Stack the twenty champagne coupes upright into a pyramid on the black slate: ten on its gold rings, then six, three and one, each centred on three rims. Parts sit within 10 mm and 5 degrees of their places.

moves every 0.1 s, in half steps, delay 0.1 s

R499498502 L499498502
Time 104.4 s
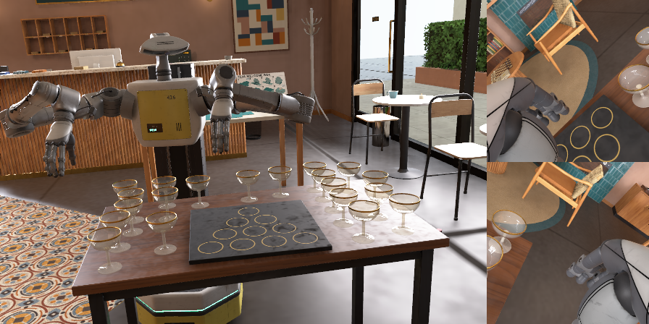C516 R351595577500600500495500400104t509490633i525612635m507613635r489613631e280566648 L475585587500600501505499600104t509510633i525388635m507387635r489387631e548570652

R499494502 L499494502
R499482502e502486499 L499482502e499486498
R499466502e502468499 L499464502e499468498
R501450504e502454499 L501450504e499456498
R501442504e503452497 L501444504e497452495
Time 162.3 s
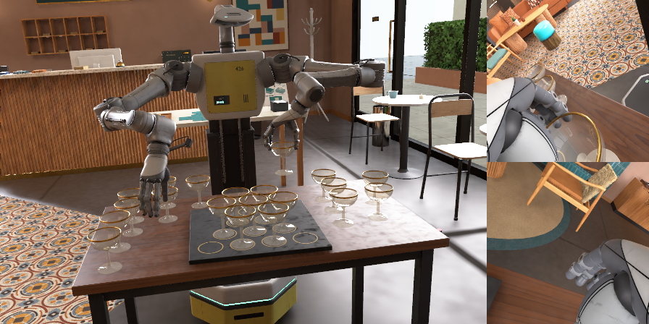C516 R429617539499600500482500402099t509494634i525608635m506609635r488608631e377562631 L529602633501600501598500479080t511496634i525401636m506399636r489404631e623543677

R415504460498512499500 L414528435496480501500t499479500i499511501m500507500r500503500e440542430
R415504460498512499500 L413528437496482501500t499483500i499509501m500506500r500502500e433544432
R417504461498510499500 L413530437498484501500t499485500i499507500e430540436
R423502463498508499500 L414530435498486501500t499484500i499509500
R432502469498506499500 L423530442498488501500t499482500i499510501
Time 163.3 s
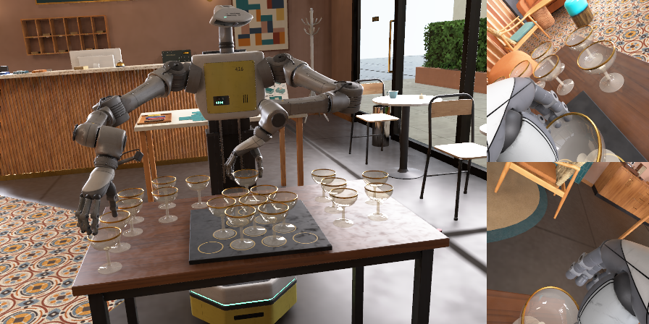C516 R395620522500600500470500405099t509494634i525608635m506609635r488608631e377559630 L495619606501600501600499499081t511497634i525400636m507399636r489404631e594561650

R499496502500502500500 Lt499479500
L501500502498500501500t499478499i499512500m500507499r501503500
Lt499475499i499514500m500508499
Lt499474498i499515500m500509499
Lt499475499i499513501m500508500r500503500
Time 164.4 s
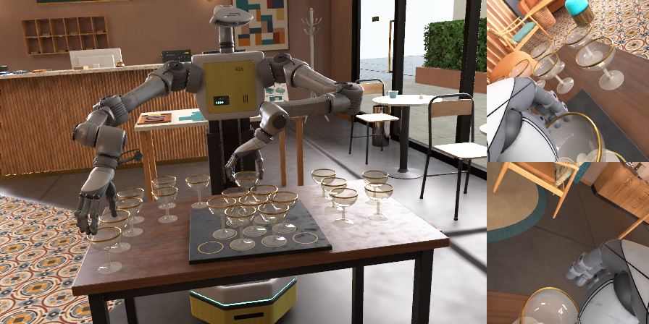C516 R395620522500600500469500405099t509494634i525608635m506609635r488608631e377559630 L496620606500600500600500499081t511497634i524400636m506399635r489404631e595562650

Lt498477499
R501502502t500498500i500502500m500502500r500503500 L501502502t498476499i499513500m500508500
R501514502 L501510502t499473498i499515500m500509499
R503528503 L501518502t499473498
R503538503 L501524502t498474499i499514501m499508500
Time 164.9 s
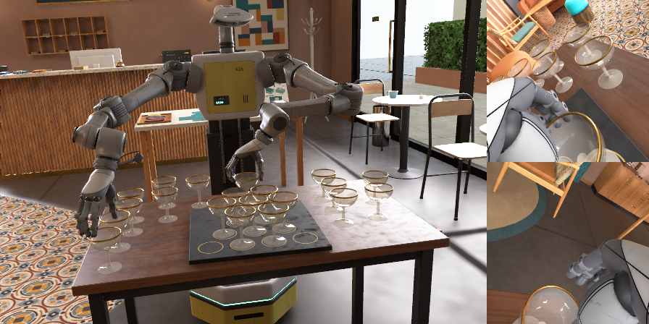C516 R395622522500600500469500405103t509492634i525611635m506610635r488611631e378560630 L496622606500600500600500499080t511496634i525401636m507399635r489404631e594563651

R503538503 L501526502t498477499i499512500
R501530504 L501522502t498480499i499510500m499507500
R501516504 L501512502t498481500
Lt498482500i499509501m500506500r500502500
R501498502 Lt498484500i499507501
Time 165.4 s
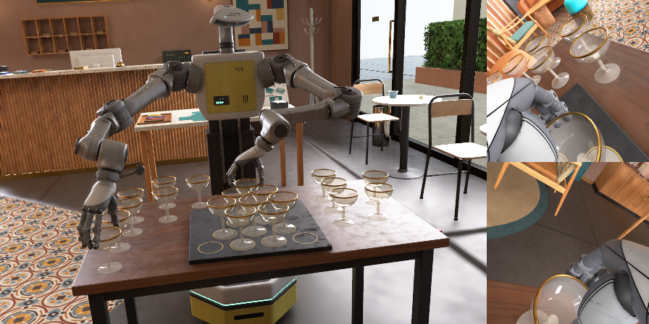C516 R395631522500600500469500405103t509492634i525610635m506611635r488611631e380563629 L496627606500600500600500499081t511497634i525401635m506399635r489404631e594566651

L501500502t498485500m500505500
Lt498484500i499509501
Rt501503500i500496500m500497500r500497500 Lt499492500i500504500m500503500r500501500
Rt501507500i500493500m500493500r500493500 Lt500499500i501500500m500501500r501500500
Rt501509500i500491500m500490500r500490500 Lt500501500i500499500m500499500r500499500
Rt500502500i500499500m500499500r500494500 Lr500499500
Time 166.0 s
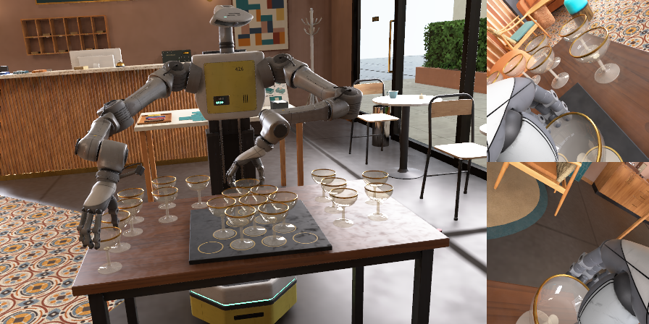C516 R395631522500600500469500405092t510497634i525604636m506606635r488606631e380564629 L496627606500600500600500499083t511498633i525399636m507399635r490403631e594567651

Rt500515501i500492501m500496500r500495500 Lt500501500i499499500m500499500r500499500
Rt501530500i499484501m500492500 Li500499500m500498500r500498500
Rt502542496i499476500m500486500r500497500 Lt499505500i500495500m500495500r500495500
Rt502539496 Lt499508500i500493500m500492500r500489500
Rt502539495i499476499m500485499r500498500 Lt499508500i500495500r499490500
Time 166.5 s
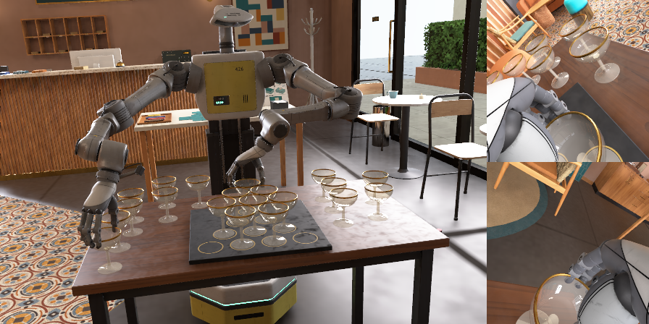C516 R395631521500600500469500405081t511505635i525600636m507603635r489599631e380564629 L496628606500600500600500499091t510502634i525395636m507394635r489399631e594567651

Rt502538495r500498500 Li500496500r499492500
Rt501538495
Rt501538495r500494500
R503492503t501537495i498477500 L501494502
R503488503t501536496i498478500 L501486502
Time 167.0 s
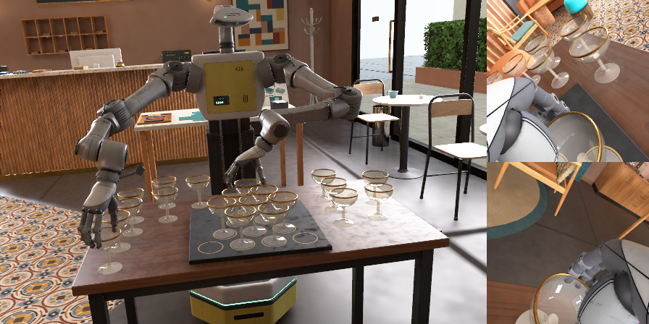C516 R395631521500600500469500405080t511505634i526600636m507603635r488598631e380564629 L496628606500600500600500499103t509509633i525389635m507389635r489389631e594567651

R503478503t501535496i498479500m499486499 L501470502
R503468505t501533497i498480500m499487500 L501450502
R512462508500498500500t501532497i498481500 L518438496500494500500
R532464513500496500500t500530498i499482501m500488500r501496500e500496500 L543436487500488500500
R554470517500492500500t500530498e505502497 L571450476500478500500
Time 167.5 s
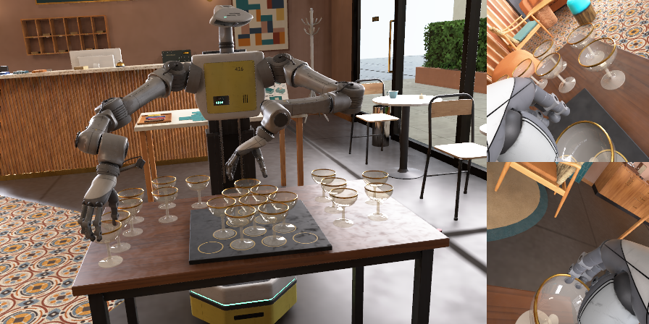C516 R397625522500600500470500405081t511504634i525600636m506603635r488597631e379561630 L498617606500600499600500502103t509509633i525389635m507389635r488389631e596562651

R571478519500488500500t500530498e509504496 L585476471502468501500
R580484520500486500500t500532497i498481500 L587498468502464501500
R583488523500482500500t501535496i498480499m500487499 L583506471500462500500e540492536
R583488523500480500500t501536496i498479499 L576508473498462499500
R583486523500478500500t501535496i498480500 L571508476498462499500
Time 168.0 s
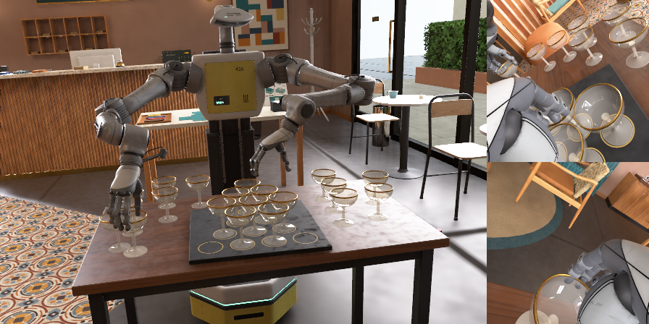C516 R416621527500600500482500402081t511504634i525599636m507602635r489597631e379562630 L519613598500600500595500531103t509509633i525389635m507389635r488389631e608556660

R583484523500478500500t500533497i498482500m500488499 L568506477500462500500
R581486522502478499500t500530498i498483501m500489500 L566506477500462500500
R581486522502478499500t500527499i499485501m500490500r500497500 L566506477499462498500
R581486522500478500500t500525499e530510488 L564508478499462498500
R581486522500478500500t500526499 L565506476498462499500
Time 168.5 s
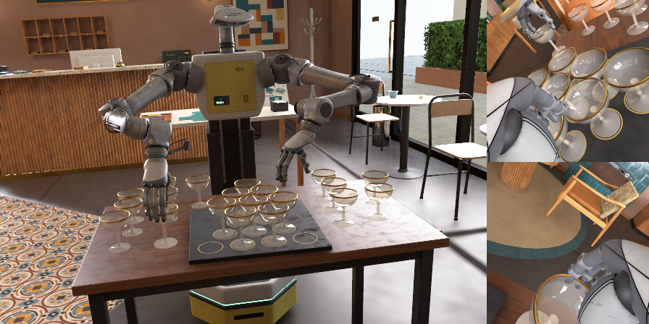C516 R437618532500600500502500400081t511504634i525600636m507603635r489597631e382562628 L537615591500600500579500561103t509509633i525389635m507389635r488389631e616557670

R581488522501478498500t500530498i498483500m500489500 L566508477500462500500
R581486522501482498500t500532498 L569508475500462500500
R579486521500484500500t500532497i498482500 L571508476498462499500
R575488520500488500500t500531497r501497500 L574508472498462499500
R566494518500492500500t500531498i499483500 L578508472498464499500
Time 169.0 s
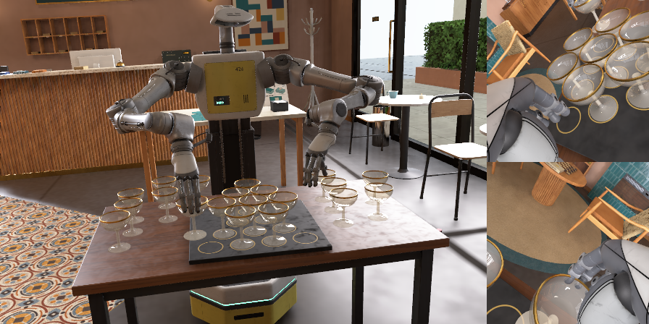C516 R458615537500600500519500402081t511504634i525599636m507602635r488597631e390563625 L555618584500600500553500585103t509509633i525389635m507389635r488389631e620559677

R548506515t500530498 L576508473501468498500
R525520509t500528498i498484500 L567506475501474498500e503498505
R507526504t500528498i498485500 L551504481499482498500
R498518501t500527499m499490500 L532502488498490499500
R499508504t500527499 L516500496
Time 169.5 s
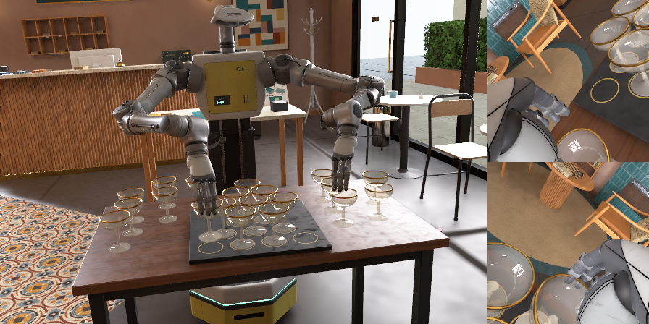C516 R467619540499600500521500402081t511504634i525599636m507602635r489597631e396564623 L572620578500600500532500595103t509509633i525389635m507389635r488389631e622559680

Rt499526499i499486501 L506498502
Rt499526499m500491500 L501498502
R498496501t499526499r500498500
Rt500528498i498484500m500490499r500497500 L498498501501498498500
Rt500530498i498483500m500489499
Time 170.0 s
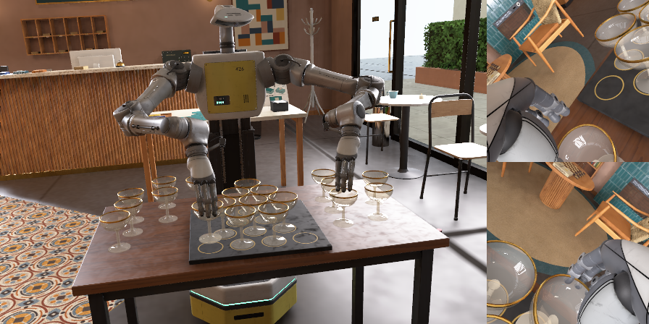C516 R467620540500600500521500402081t511504634i525599636m507602635r489597631e396565623 L574620577500600500531500595103t509509633i525389635m507389635r488389631e622559680

Rt500531498
Rt500530498i499484500r501498500
Rt500528499m500490500
Rt499528499i499485501
R498498501t499527499m500491500 L495496503
R495498503t499527499i498486501
Rt500531498i498483500m500489500r500497500
Rt500534497i498481500m500488500r500496500
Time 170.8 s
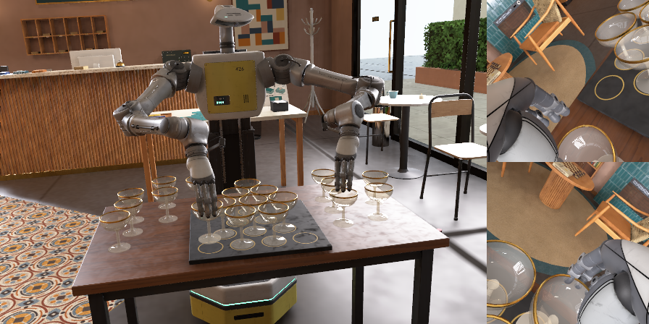C516 R466620540500600500521500402081t511504634i525599636m507602635r489597631e396565623 L573620577500600500530500595103t509509633i525389635m507389635r488389631e622560680

R499498502t500535497i498480500
Rt500535497i498481500m500488499r501497500 L499500502
R500504500t500534497 L500510500
R500512500t500534497e512516501 L500524500
R499522502t500534497i499482500m500489499 L498536501
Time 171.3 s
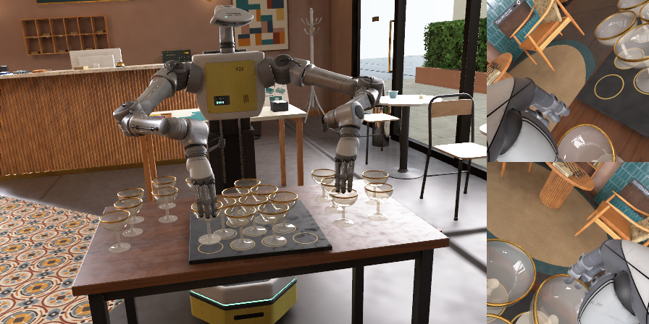C516 R466621539500600500521500402081t511504634i525599636m507602635r489597631e396565623 L573621577500600500530500595103t509509633i525389635m507389635r488389631e622560680

R498528501t500533497 L498542501
R498524501t500533497 L499534502
R497516503t500532498i498483500 L499524502
R499506504t500531498 L497510503
Rt500530498 L497502503
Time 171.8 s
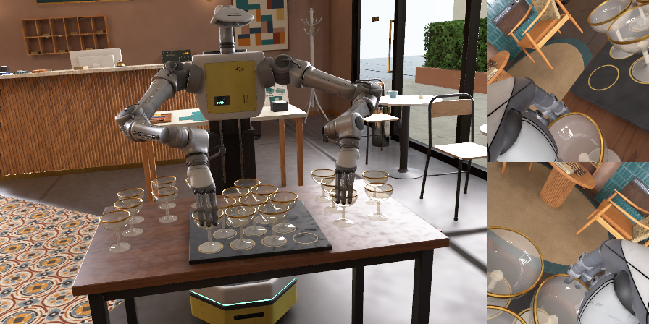C516 R466627539500600500521500402081t511504634i525599636m507602635r489597631e397569624 L573630577500600500531499595103t509509633i525389635m507389635r488389631e620565680

Rt500530498i498484500m499490500
Rt500530498
Rt500523499i499488500m500492500r500498500 Lt500498500m500502500r500502500
Rt500508500i500496500m500497500r500499500 Lt501494500i500503500m500505500r500505500
Rt500499500i500500501m501500500r500501500 Lt501491500i500507500m500508500r500508500
Rm500501500 Lt502490500i500509500m500510500r500510500
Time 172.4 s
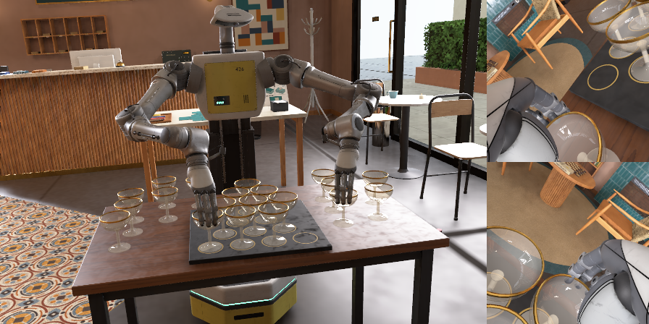C516 R466627539500600500521500402082t511503634i525600635m507603635r489597631e397569624 L573631577500600500530500595096t510504634i525392636m507393635r489392631e620566680

Rt500500501i500501500r500501500 Lt501495500i500505500m500505500r500505500
Rt500500501m500501500r500501500 Lt500499500i500504500m499500500r500504500
Rt500499500i500503500m500503500r500503500 Lt500497500i500499500m500501500r500503500
Rt499493499i500507500m500506500r500509500 Lt501482501i499507501m500505500
Rt498490498i500505500m500507500r500510500 Lt502467498i499515501m500510500
Rt499492499i500505499m500504500r500509500 Lt503459495i499522500m500513499r500506500
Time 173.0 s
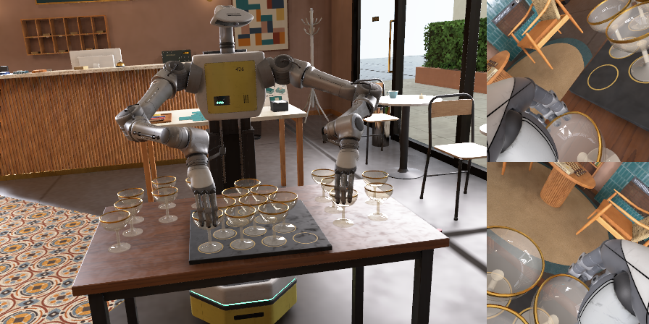C516 R466627539500600500521500402091t510499634i525605636m507607635r489602631e397569624 L573631577500600500530500595083t511498634i525399636m507397635r489401631e620566680

Rt500497500r500505500 Lt502462495i499521500
Ri500503500 Lt501466496i499520500
Lt501471497i499516500
R498490501 L499492502t500475498i499513500m500509500r500505500
R498478501 L499488502t500480499i499510500m500507500r500504500
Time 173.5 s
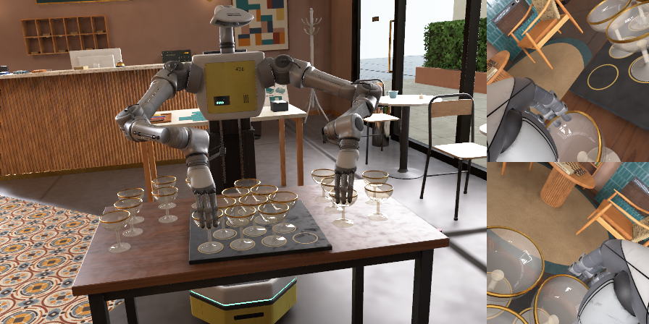C516 R466627539500600500521500402103t509491633i525611635m507611635r489611631e397569624 L573631577500600500530500595080t511495634i525400636m507398635r489402631e620566680

R496458505 L498478501t500485500i499507501m500505500r500502500
R494444513 L496470501t499489501i499504501m500504501
R481444538500496500500 L488462492t499492500i499503500m500503500
R468458566500494500500 L476464483t499491500i499504500m500505500
R455480589501492498500e422504537 L460470473t500484500i499508501m500507500r500503500
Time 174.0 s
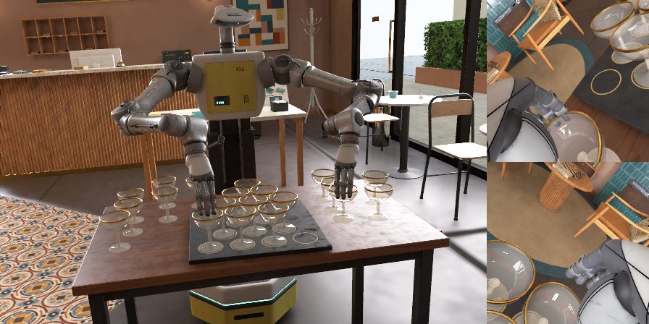C516 R465617542500600500522500402103t509492634i525611635m507611635r489611631e392564624 L573625576500600500530500595082t511497634i525399636m506397635r488402631e620563679

R448496600502488499500e417510548 L448476463t500474499i499513501m500509500r500504500
R447506604502486501500e417508552 L441482459t500477499i499511501m500508500
R449506602502484501500e419500555 L440482455t500479500i499511501r500503500
R451508605504482501500e422496558 L440482455t499481500
R449506604504482501500e423490562 L440480455t499483500i499510501m501507500
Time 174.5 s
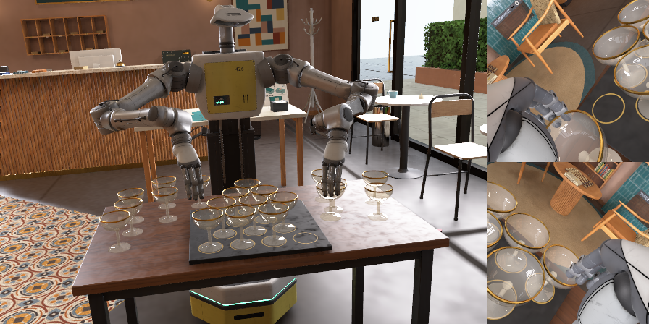C516 R453615566500600498531498405103t509492633i525611635m507611635r489611631e369565637 L560620566500600501530499595080t511495634i525400636m506398635r488404631e612564667

R449506604502482499500e426486565 L439482457t499482500
R448506606502480499500e427478569 L441482457t499479499i499511501
R449506604504480501500e431472570 L443482458t499478499m500507500
R451506605504480501500e437466572 L447484459t499477499i499512501m500508500
R451506605502482499500e442460575 L454492465t499478499r501503500
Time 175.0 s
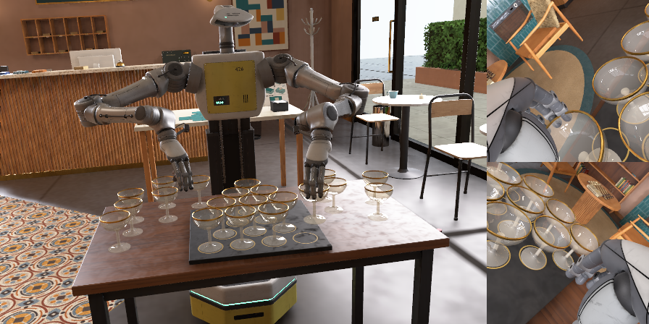C516 R439617593500600499547499412103t509492633i525611635m507611635r489611631e349559655 L545616554501600501531499595080t511496634i525400636m507399635r488404631e599563654

R451506605502482499500e446454578 L464500474t499478499
R451506605502482501500 L479514486t499478499
R453506603502484501500 L495522496t498478499
R454506601502486501500 L501520502t498479499m501507500
R455506596502488501500 L503510503t498479499
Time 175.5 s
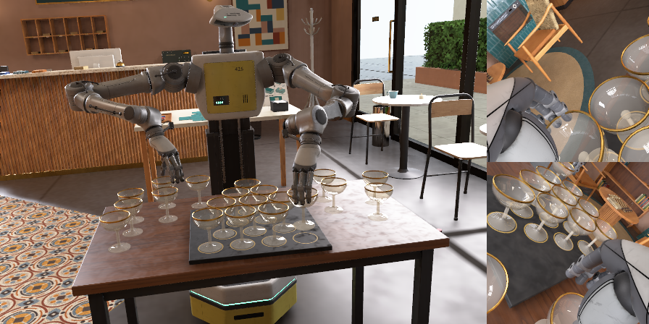C516 R426619619500600499560499420103t509492633i525611635m507611635r489611631e334546675 L537618547501600501531499595080t511496634i525400636m506399635r489404631e590565648

R460504585502490501500 L501504502t498479499
R470504566502492499500 Lt498479499
R481502547 Lt498478499
R490502530502498501500 Lt498478499
R496500515 Lt498478499
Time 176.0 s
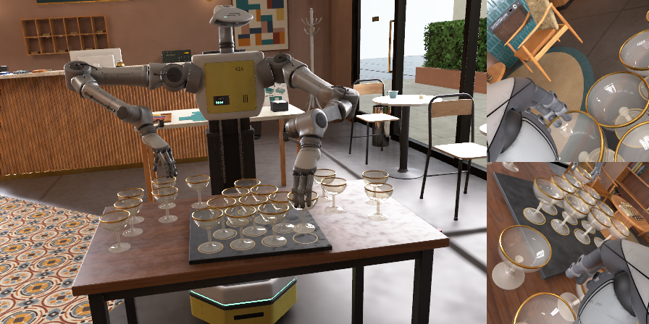C516 R417620638500600499567499425103t509492633i525611635m507611635r489611631e330529689 L537620547501600500531500595080t511496634i525400636m507399636r489404631e589566648

Lt498478499
Lt498478499
Lt498478499
Lt498478499
Lt498478499
L503496503t498478499
R504498501 L505496504t498478499
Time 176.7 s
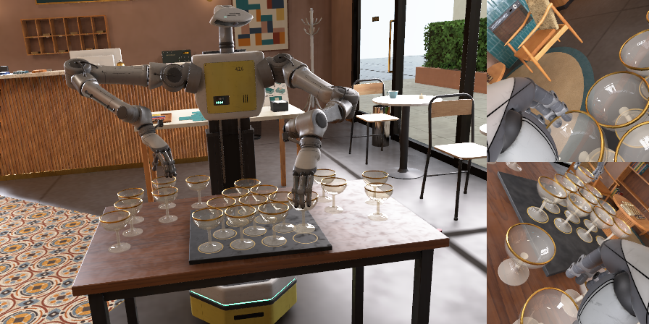C516 R416620639500600500567500426103t509492633i525611635m507611635r489611631e330527690 L537620547501600500531500595080t511496634i525400636m507399636r489404631e589566648

Lt498478499
Lt498478499
L501498502t498478499
Lt498478499
R501506504 L502502501t498478499
R499516504 L505508497t498478499
R499530502 L507518498t498478499
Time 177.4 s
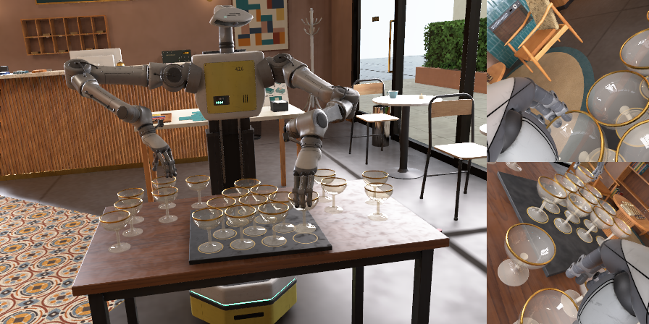C516 R416621639500600500567500426103t509492633i525611635m507611635r489611631e330528690 L537620547501600500531500595080t511496634i525400636m507399636r489404631e590566648

R499540502 L504526499t498478499
R501540502 L501528502t498478499
R501530502 L499522502t498478499
R501516502 L501512502t498478499
Lt498478499
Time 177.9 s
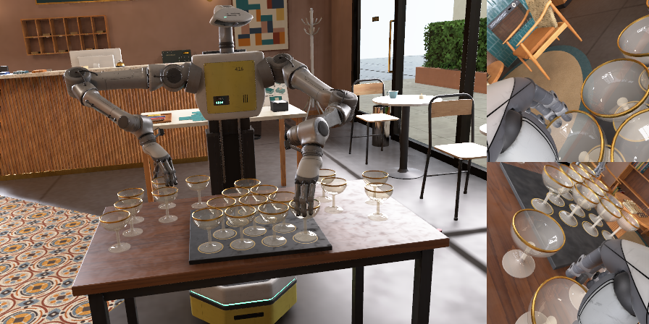C516 R416630639500600500567500426103t509492633i525611635m507611635r489611631e330536689 L538627547501600500531499595080t511496634i525400636m507399636r489404631e588569649

R501500502 Lt498478499
R501498502 Lt498478499
L501500502t498478499
Rt501504500i500498500m500496500r500497500 Lt499489500i499506500m500504500r500501500
Rt501507500i500494500m500493500r500493500 L501502502t500499500i500500501m500500501r500500501
Rt502510500i500491500m500490500r500490500 Lt500501500i500499500m500499500r500499500
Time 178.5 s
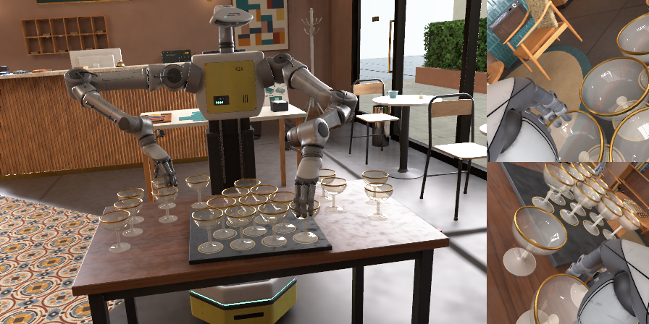C516 R416631639500600500567500426101t509493634i525610636m507610635r489610631e330537689 L538627547501600500531500595080t511496634i525400636m507399636r489404631e588570649

Rt501504500i500491500m500495500r500495500 Lm500499500r500499500
Rt501505500i500496500m499500500r500495500 Lt500500501i500499500m500499500r500499499
Rt500503500i500501500m500499500r500496500 L501498502t500500501m500498500r500498500
Rt501518501i499494501m500495500r500496500 Lt499504500i500495500m500495500r500495500
Rt502532499i499484501m500490500 Lt498510499i500492499m500492499r500489500
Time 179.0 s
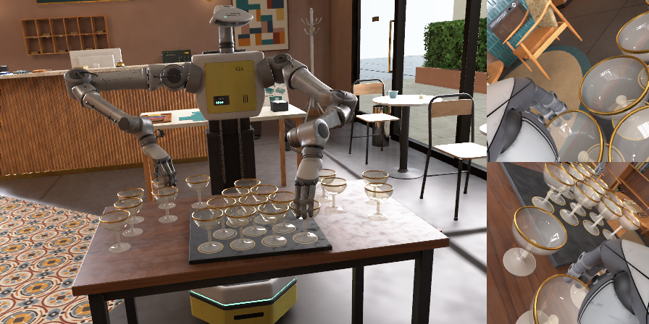C516 R416631639500600500567500426085t511501634i525601636m506604635r489600631e330537689 L538628547501600500531500595086t510499634i526398636m507397636r489402631e588570649

Rt502540495i498477500m500486499 Lt498511499i499492499r500490500
Rt502537496r500494500 Lt499506499r500492500
Rt502536496 Li499499500r500496500
Rt501532497i499480500m500487500 Lt500498500i500501500
R501494502t501530497i499482500m500488500 L501496502
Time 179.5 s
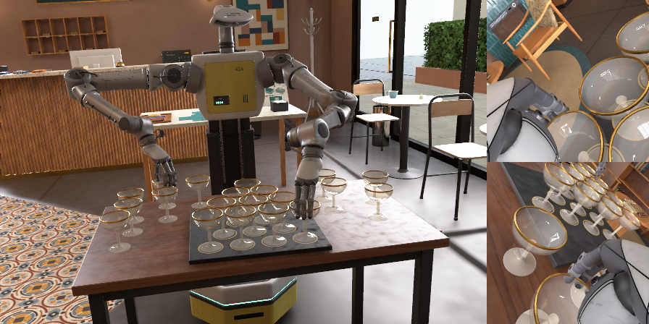C516 R416631639500600500567500426080t511505634i525600636m506603635r489598631e330537689 L538628547501600500531500595104t509509633i525389635m507389635r489389631e588570649

R501484502t501528498m500489500 L501490502
R501466502t500527498i498484501 L501482502
R501446502t500526499i499486501m500491500 L501472502e504480495
R504424501500502500500t500525499i499487501r500496500 L503462505
R509404498t500524499 L506452510
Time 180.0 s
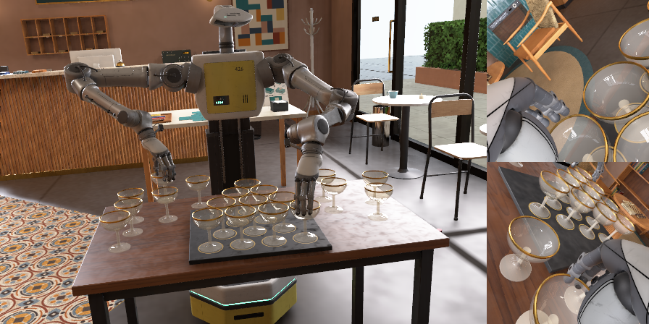C516 R415623639500600500567500425081t511504634i525600636m506603635r489597631e330531690 L538624547501600500530500595103t509508633i525389635m507389635r489389631e589568649

R521394491500504500500t500526498i499486500 L515454523
R538396481500506500500t500529498i498484500m500490500 L526462542
R558410470500508500500t500528498 L534478559499502502500
R576428458500508500500t500527499i499486501 L539494569
R588448451500508500500t499525499i499487501m500491500 L541504571
